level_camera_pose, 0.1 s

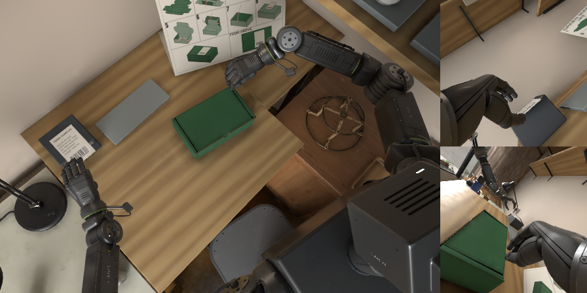R 94 817 455, -34 93 -15, -84 -37 -39, 4, tips 13 31 105, 18 48 105, 3 48 105, -10 48 102, -24 50 92. L -327 843 202, -39 56 73, 26 83 -49, 33, tips 13 -16 104, 17 -62 105, 4 -63 105, -10 -63 102, -23 -64 92. Base. Camera 943, 6 95 30, 100 -6 0
R523704364466593485416463461004t500500500i500500500m500500500r500500500l500500500 L418711301461556573526583451033t500500500i500500500m500500500r500500500l500500500 B500500500

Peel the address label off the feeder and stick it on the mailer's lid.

Ri500501500r500501500l500501500 L416715305459547578522588458033
